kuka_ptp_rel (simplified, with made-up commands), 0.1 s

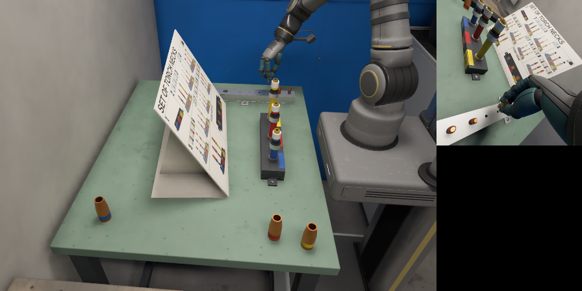R joints 70 19 11 112 38 61 -120, 324 -249 102, 0 -1 -100, 79 61 0, 2, tips 13 30 104, 20 45 106, 6 46 106. Torso joints 569. Base. Camera 402 747 627, 7 -76 -64, -100 -9 0

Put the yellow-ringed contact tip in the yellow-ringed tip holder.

PTP_REL {A1 -1.61, A2 -2.95, A3 1.16, A4 0.08, A5 -0.23, A6 1.88, A7 2.29}
GRIP(0.2)
